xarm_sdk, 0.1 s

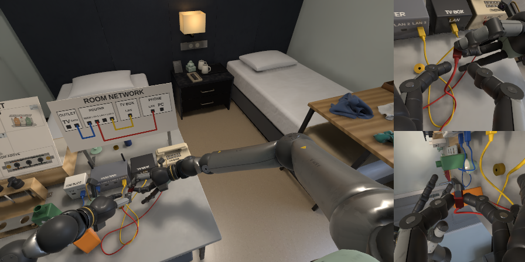R 563 76 903, 10 95 -29, -5 -28 -96, 9, tips 0 -15 145, 23 81 143, 0 12 146, -23 81 144. L 523 113 933, 61 -47 -64, -40 -88 27, 21, tips 0 20 145, 23 -103 129, 0 -18 146, -23 -102 129. Base. Camera 133 -27 1540, 70 -24 -68, -33 -95 0
right.set_servo_cartesian([563.3, 76.5, 903.3, -106.6, 1.1, -6.3])
right.set_gripper_position(59)
right.move_thumb(0.0, -14.6, 144.6)
right.move_index(23.0, 81.2, 143.1)
right.move_middle(0.0, 11.9, 146.2)
right.move_ring(-23.0, 81.4, 143.7)
left.set_servo_cartesian([523.0, 112.8, 933.2, 157.0, -46.3, -7.2])
left.set_gripper_position(140)
left.move_thumb(0.0, 20.1, 144.8)
left.move_index(23.0, -102.7, 129.1)
left.move_middle(0.0, -18.4, 146.4)
left.move_ring(-23.0, -102.4, 129.1)
base.move(0.0, 0.0, 0.0)

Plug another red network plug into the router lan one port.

right.set_servo_cartesian([563.4, 76.4, 903.3, -106.6, 1.1, -6.3])
right.set_gripper_position(0)
right.move_thumb(0.0, -10.4, 143.3)
right.move_index(23.0, 81.4, 143.4)
right.move_middle(0.0, 4.1, 143.3)
right.move_ring(-23.0, 81.3, 143.7)
left.set_servo_cartesian([525.5, 111.4, 930.4, 157.0, -46.3, -7.2])
left.set_gripper_position(142)
left.move_thumb(0.0, 19.7, 144.5)
left.move_index(23.0, -101.9, 129.7)
left.move_middle(0.0, -18.7, 146.5)
left.move_ring(-23.0, -102.0, 129.3)
